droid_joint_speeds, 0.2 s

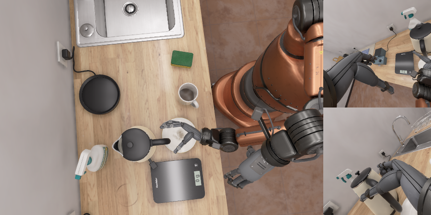R joints -43 105 -77 85 126 -34 57, 638 -282 200, 92 -39 0, -39 -92 0, 81, tips 13 -10 103, 18 89 104, 3 90 105, -11 90 102. L joints -37 47 2 55 -43 63 46, 579 -105 431, 0 0 -100, -100 0 0, 81, tips 13 10 103, 18 -89 104, 3 -89 105, -11 -90 102. Torso joints 272. Camera 667 -303 1086, -11 -8 -99, -63 78 1

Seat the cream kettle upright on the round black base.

[0.34, 0.08, 0.41, -0.41, -0.37, -0.45, 0.37, 0.00, 0.000, 0.000, 0.000, 0.000, 0.000, 0.000, 0.000, 0.000, 0.000, 0.000, 0.000, 0.000, 0.00, 0.00, 0.00, -0.03, 0.01, 0.02, -0.02, 0.00, 0.000, 0.000, 0.000, 0.000, 0.000, 0.000, 0.000, 0.000, 0.000, 0.000, 0.000, 0.000, -0.008]
